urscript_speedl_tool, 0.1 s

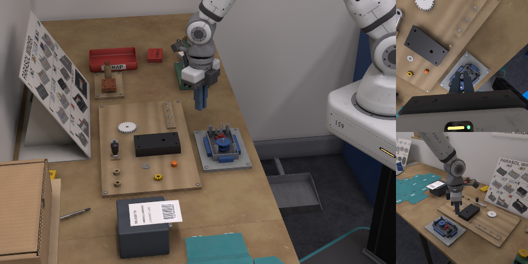R 11 907 1541, 0 100 0, 61 0 79, 7. Base. Camera 1020, 0 54 84, 100 0 0

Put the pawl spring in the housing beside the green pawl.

speedl(in_tool([-0.102, 0.068, 0.099, 0.00, 0.00, 0.00]), a=5)
rq_move(243)
set_base([0.000, 0.000, 0.00])
